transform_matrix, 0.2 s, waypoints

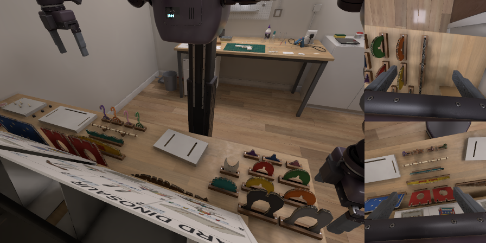R 414 -305 423, 0 0 -100, 0 100 0, 110. L 501 530 191, 0 0 -100, 100 9 0, 110. Base. Camera 798 324 586, -68 -36 -64, -43 90 -5
right matrix: -1.000 0.000 -0.004 0.414 0.000 1.000 0.004 -0.305 0.004 0.004 -1.000 0.423; gripper: 0.110
left matrix: -0.088 0.996 -0.003 0.501 0.996 0.088 0.000 0.530 0.000 -0.003 -1.000 0.191; gripper: 0.110
base: 0.000 0.000 0.000

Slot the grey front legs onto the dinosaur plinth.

right matrix: -1.000 0.000 -0.003 0.411 0.000 1.000 0.001 -0.302 0.003 0.001 -1.000 0.425
left matrix: -0.088 0.996 -0.001 0.498 0.996 0.088 -0.004 0.532 -0.004 -0.001 -1.000 0.190
base: -0.001 0.001 0.000
